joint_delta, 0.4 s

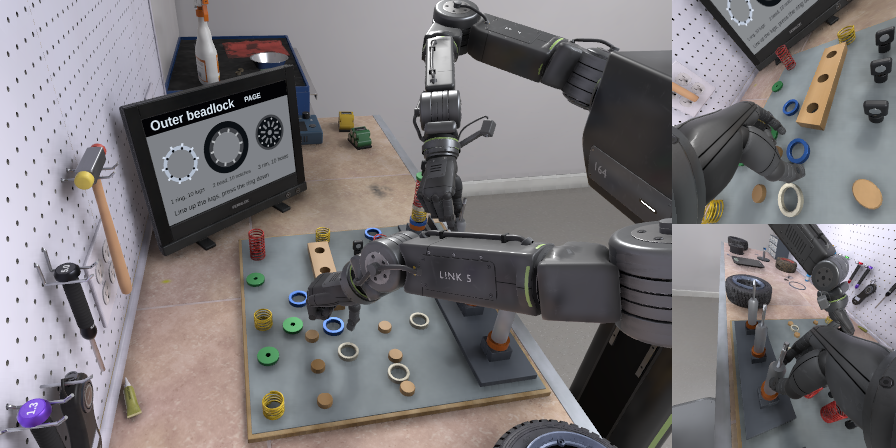R joints 106 55 -116 129 100 -31 23, 376 -59 133, -33 27 -91, 63 78 0, 9, tips 13 23 104, 13 53 105, 6 37 53, -8 36 47, -18 35 43. L joints 93 25 -116 81 86 -29 24, 606 38 40, -3 -7 -100, -77 63 -2, 33, tips 13 -8 105, 13 -70 105, 6 -37 62, -9 -34 56, -18 -32 50. Torso joints 766. Base. Camera 717 581 601, -16 -81 -57, -98 18 3

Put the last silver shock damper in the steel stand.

R494499497497494505499491t501513496i502486495m500500501r500500500l500500500 Lt500500500i500500500m500500500r500500500l500500500 B500500500
